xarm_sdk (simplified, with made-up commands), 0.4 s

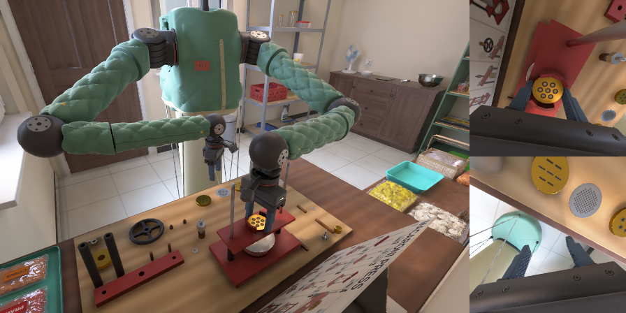R 428 -73 40, 0 1 -100, 81 -58 0, 68. L 804 -68 118, 1 -4 -100, -92 -39 0, 55. Base. Camera 1212 -307 571, -81 33 -49, 36 93 3
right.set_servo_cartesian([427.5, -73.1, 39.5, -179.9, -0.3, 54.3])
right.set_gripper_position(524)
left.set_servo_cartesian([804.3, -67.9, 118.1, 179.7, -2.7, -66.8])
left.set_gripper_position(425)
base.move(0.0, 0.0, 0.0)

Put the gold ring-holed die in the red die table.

right.set_servo_cartesian([427.7, -73.2, 39.3, -179.9, -0.3, 54.3])
left.set_servo_cartesian([804.6, -68.1, 114.5, 179.6, -2.6, -66.8])
left.set_gripper_position(510)
